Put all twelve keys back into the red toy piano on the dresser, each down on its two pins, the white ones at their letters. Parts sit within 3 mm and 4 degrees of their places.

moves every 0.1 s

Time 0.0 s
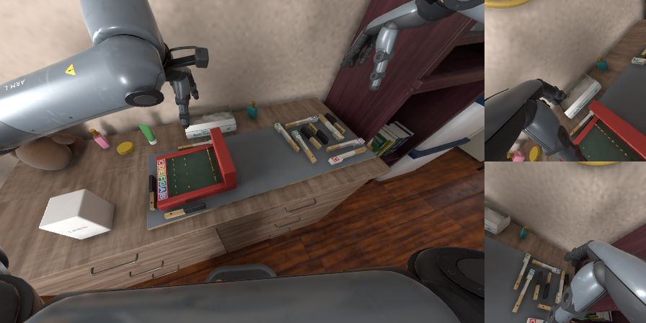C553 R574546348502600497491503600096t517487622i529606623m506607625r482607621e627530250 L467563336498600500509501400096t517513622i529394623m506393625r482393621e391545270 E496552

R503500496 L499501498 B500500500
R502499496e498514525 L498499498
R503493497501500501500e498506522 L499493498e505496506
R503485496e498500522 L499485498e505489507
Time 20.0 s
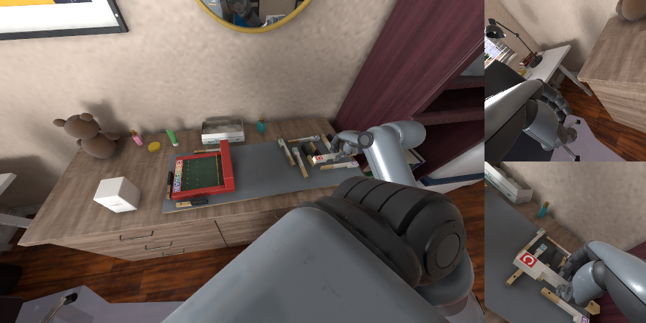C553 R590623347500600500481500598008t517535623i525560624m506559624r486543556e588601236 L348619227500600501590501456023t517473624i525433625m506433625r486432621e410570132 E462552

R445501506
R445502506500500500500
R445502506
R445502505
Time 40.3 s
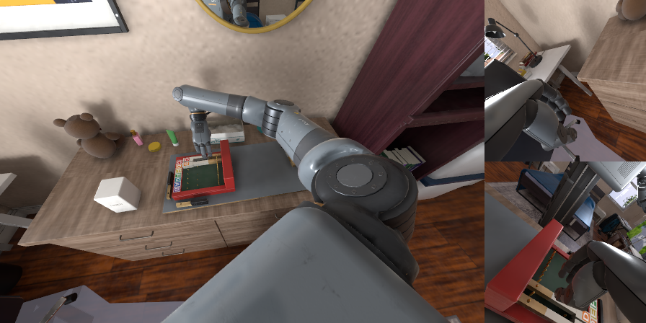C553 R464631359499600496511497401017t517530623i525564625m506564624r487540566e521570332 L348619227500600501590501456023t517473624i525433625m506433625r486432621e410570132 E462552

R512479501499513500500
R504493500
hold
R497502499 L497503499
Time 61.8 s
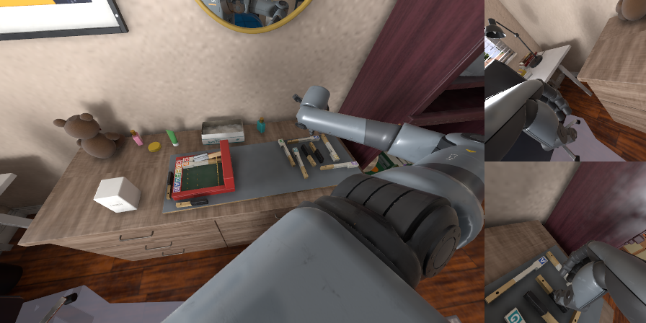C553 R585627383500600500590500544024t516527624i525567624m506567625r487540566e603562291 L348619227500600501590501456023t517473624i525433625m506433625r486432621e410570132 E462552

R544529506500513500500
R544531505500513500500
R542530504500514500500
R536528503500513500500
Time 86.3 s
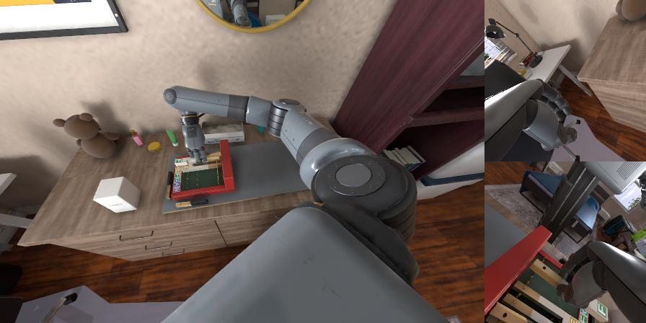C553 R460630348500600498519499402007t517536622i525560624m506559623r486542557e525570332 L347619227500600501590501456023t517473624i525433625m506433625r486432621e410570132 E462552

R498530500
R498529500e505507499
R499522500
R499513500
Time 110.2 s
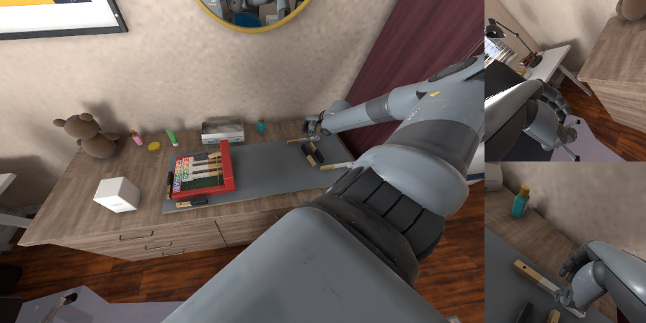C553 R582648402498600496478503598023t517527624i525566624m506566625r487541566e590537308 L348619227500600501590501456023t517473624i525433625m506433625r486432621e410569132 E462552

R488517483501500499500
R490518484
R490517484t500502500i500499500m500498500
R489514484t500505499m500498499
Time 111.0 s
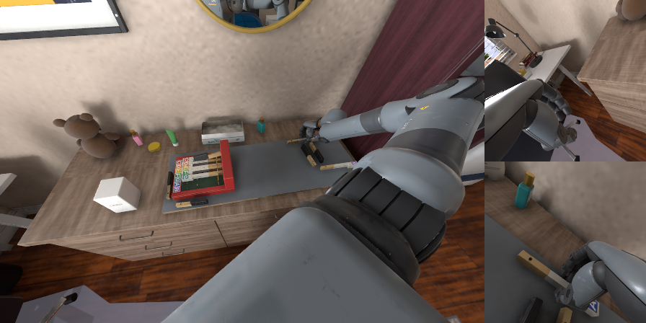C553 R582656401499600496478503598019t517529624i525565624m506565625r487541566e592546308 L348619227500600501590501456023t517473624i525433625m506433625r486432621e410569132 E462552

Rt500502500i500499500m500498500
Rt500505500i500496500m500495500
R490502484t500505500i500496500m500495500
Rt500505500i500495500m500495500
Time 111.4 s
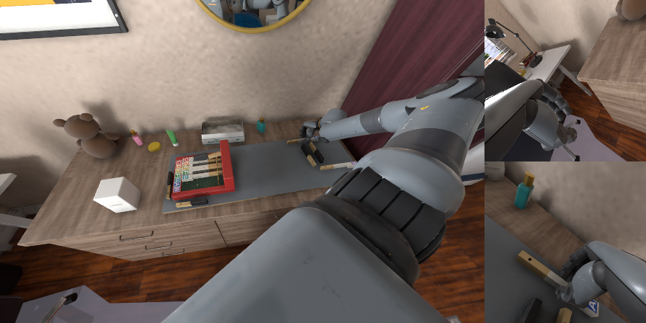C553 R582656402499600497478503598011t517533624i525561625m506561625r487541566e592546308 L348619227500600501590501456023t517473624i525433625m506433625r486432621e410569132 E462552

Rt500505500i500495500m500495500
Rt500500499i500497500m500500499
Rt501508497i500497499m500497498
Rt502518494i500494497m500493496r500500497
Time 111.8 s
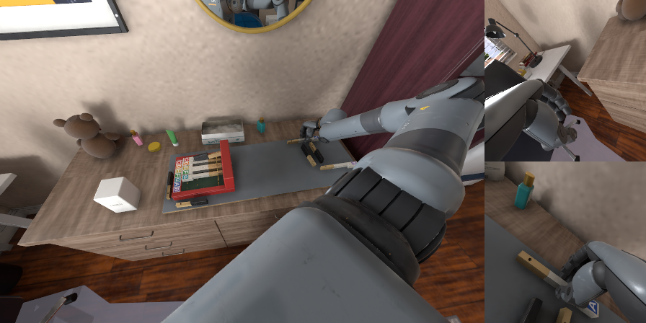C553 R582656402499600497478503598009t517534623i525559625m506559624r487541566e592546308 L348619227500600501590501456023t517473624i525433625m506433625r486432621e410569132 E462552

Rt503525491i499490496m500489495
Rt503523491r500500497
Ri499488496m500489495r500500497
Rr500500497
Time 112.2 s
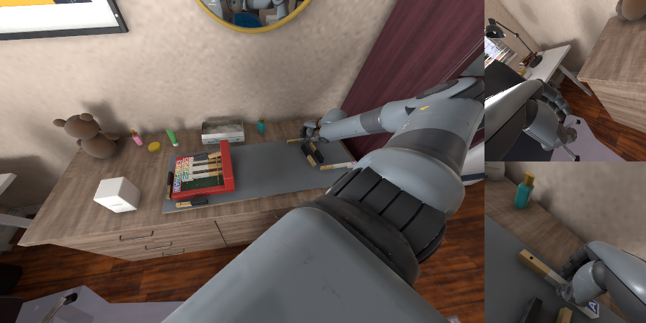C553 R582656402499600497478503598007t517536623i525560625m506559624r487541562e592546308 L348619227500600501590501456023t517473624i525433625m506433625r486432621e410569132 E462552

Rr500500497
hold
Rr500501497
hold
hold
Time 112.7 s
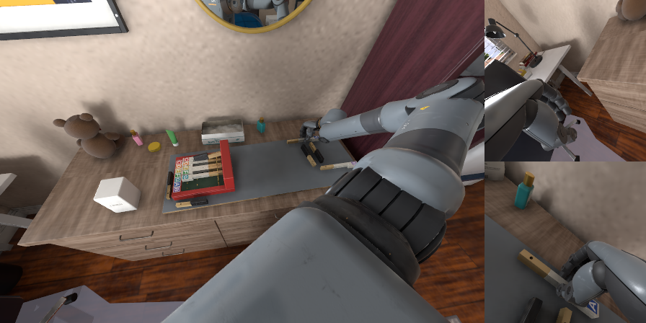C553 R582656402499600497478503598007t517536623i525560625m506559624r487541558e592546308 L348619227500600501590501456023t517473624i525433625m506433625r486432621e410569132 E462552

R490501483501500499500r500501498
R489501483
hold
hold
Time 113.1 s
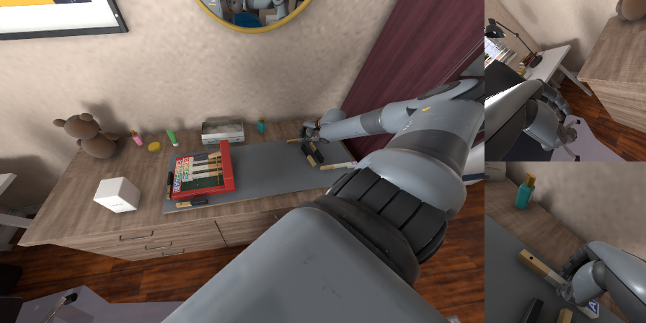C553 R582656401499600497478503597007t517536623i525560625m506559624r486542556e592547307 L348619227500600501590501456023t517473624i525433625m506433625r486432621e410569132 E462552

hold
R490496484
R490488483
R489478483e493482505
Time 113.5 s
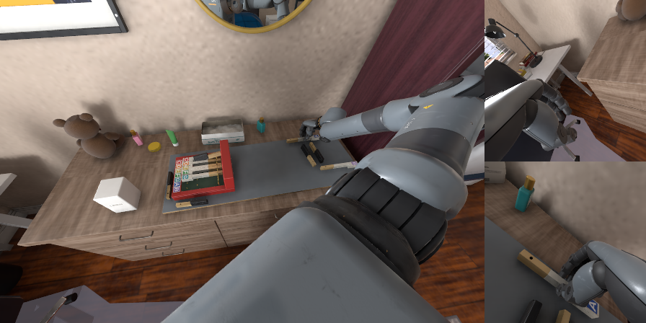C553 R581653401499600497478503597007t517536623i525560625m506559624r486542556e592544307 L347619227500600501590501456023t517473624i525433625m506433625r486432621e410569132 E462552

R486471484501499500500e491478505
R483470487502496500500e492481503
R480476487502495500500e496491501
R477479488501494501500
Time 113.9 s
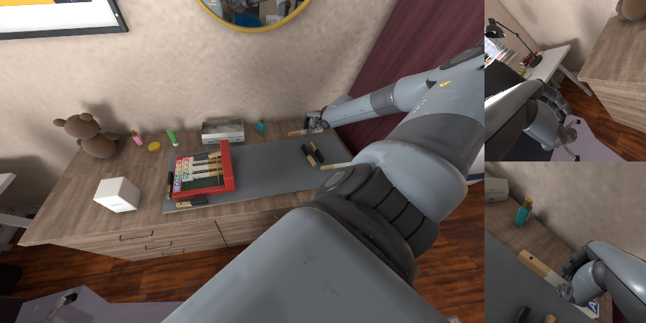C553 R580640401498600499472500596007t517536623i525560625m506559624r486542556e589531306 L348619227500600501590501456023t517473624i525433625m506433625r486432621e410569132 E462552

R477479487501491499500
R469471486501483497500
R463467484501479497500
R455472481500477500500 L497502498
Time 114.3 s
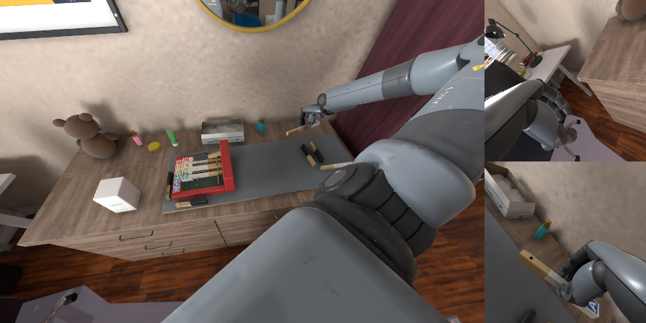C553 R571628395500600501449499586007t517536623i525560625m506559624r486542556e589521301 L347619227500600501590501456023t517473624i525433625m506433625r486432621e410569132 E462552

R455482480499475500500t502521492i499488495
R456491480499473499500 L499502500
R458498481499474499500
R458501481499474500500
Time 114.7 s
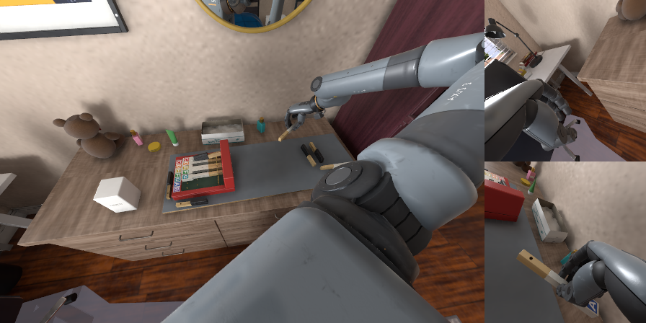C553 R554623386500600501420499561007t516536623i525560624m506559624r486542556e589520300 L348619227500600501590501456023t517473624i525433625m506433625r486432621e410569132 E462552

R457501480499473500500
R458501479500473499500
R460501479500474499500
R460501479499474499500 L498502501
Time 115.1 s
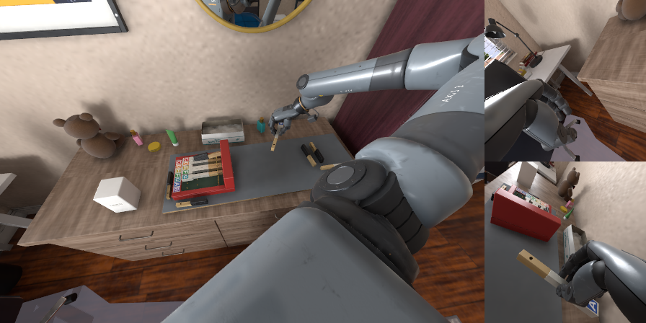C553 R537623377499600501403499524007t516536623i525560624m506559624r486542556e589524303 L348619227500600501590501456023t517473624i525433625m506433625r486432621e410569132 E462552

R459500480499474499500
R460501480500474500500
R459501479500474500500
R459501479499474499500 L499502499
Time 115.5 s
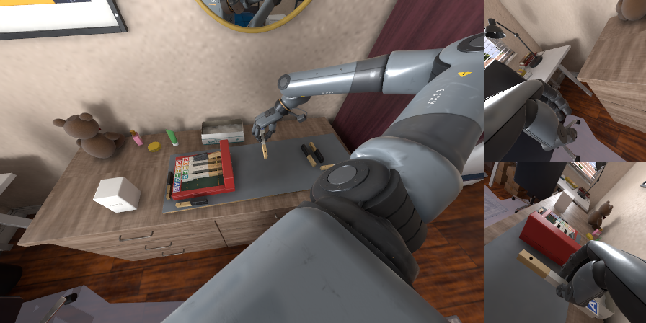C553 R520623368499600501401499484007t516536623i525560624m506559624r486542556e586530310 L347619227500600501590501456023t517473624i525433625m506433625r486432621e410569132 E462552

R460501479499474499500
R460502479500474500500
R460501480500474500500
R460501480500474500500 L498502500
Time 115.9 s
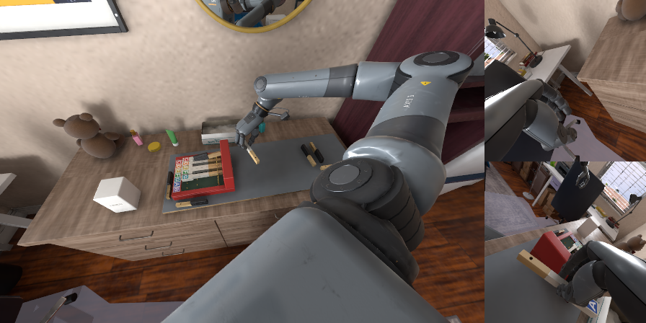C553 R503623359499600500416499446007t516536623i525560624m506559624r486542556e580540319 L348619227500600501590501456023t517473624i525433625m506433625r486432621e410569132 E462552

R459501479500474500500
R459501479500474499500 L498502499
R459502479500474499500 L498502499
R459502479500474500500
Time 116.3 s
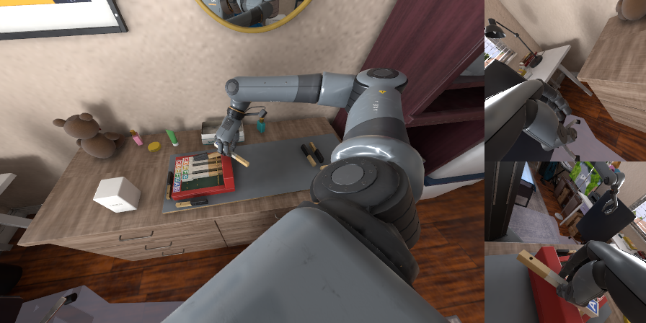C553 R486623350499600499443499418007t516536623i525560624m506559624r486542556e567550328 L348619227500600501590501456023t517473624i525433625m506433625r486432621e410569132 E462552

R459502479500474500500
R459501479500474500500
R460501479500474500500
R461501480500474500500
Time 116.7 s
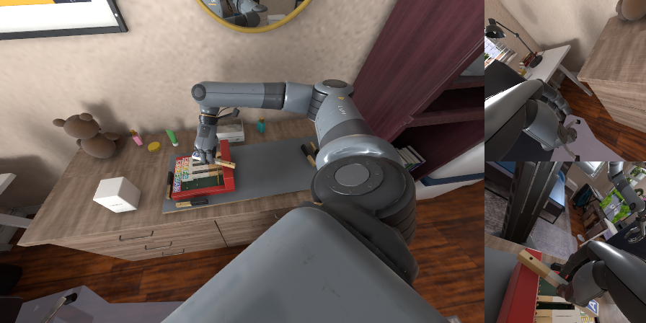C553 R469623341499600499480498402007t516536623i525560624m506559624r486542556e547559334 L348619227500600501590501456023t517473624i525433625m506433625r486432621e410569132 E462552

R463501481500475499500e463506504
R469501484500478499500e471498502
R477502488500483500500e483499500
R487504493500490501500e497501500
